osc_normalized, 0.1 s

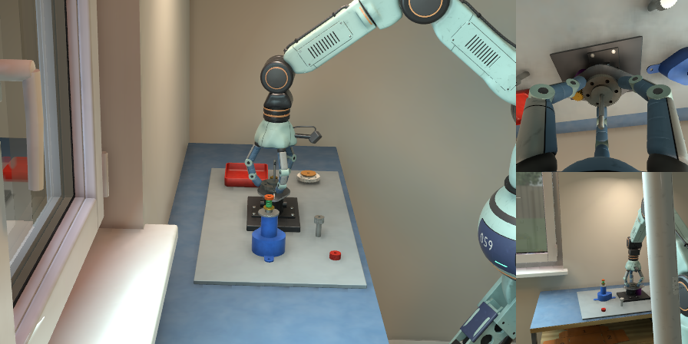R 500 -229 97, 0 0 -100, 87 50 0, 54, tips 0 -35 146, 30 18 146, -30 17 146. Base. Camera 1174 1484 781, -33 -88 -34, -94 34 3

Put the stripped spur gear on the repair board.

[0.000, 0.000, 0.000, 0.000, 0.000, 0.000, 0.45, 0.000, 0.000, 0.000, 0.000, 0.000, 0.000, 0.000, 0.000, 0.000, 0.000, 0.000, 0.000]
